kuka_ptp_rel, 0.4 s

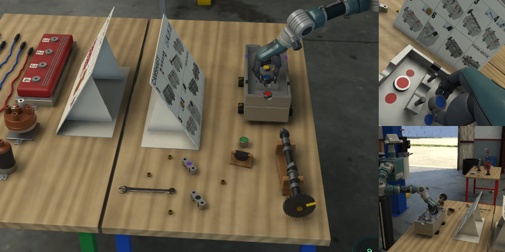R joints 59 64 -69 99 57 -56 41, 582 -284 122, -5 5 -100, 100 0 -5, 23, tips 15 28 124, 24 66 125, 6 66 125, -10 43 56, -22 42 51. Torso joints 752. Base. Camera 743 1415 1308, 5 -77 -64, -100 -6 0

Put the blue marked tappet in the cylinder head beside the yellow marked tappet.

PTP_REL {A1 -1.29, A2 0.04, A3 -0.59, A4 2.01, A5 -5.82, A6 0.47, A7 3.42}
GRIP(8.2)
